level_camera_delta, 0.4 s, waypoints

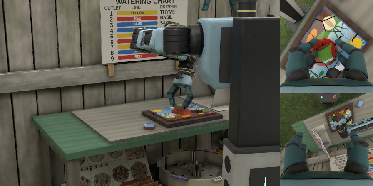R 346 41 1771, 0 100 0, -99 0 -14, 112, tips 19 -66 131, 19 66 131, -19 66 131, -19 -66 131. L 173 465 1743, -19 92 -35, -90 -1 44, 40, tips 19 28 131, 19 -28 131, -19 -30 131, -19 30 131. Base. Camera 545, 0 23 97, 100 1 0

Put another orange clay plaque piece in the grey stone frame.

R501500500500500500500 L579507502500471499501t500500500i500499500m500513497r500488497 B500500500
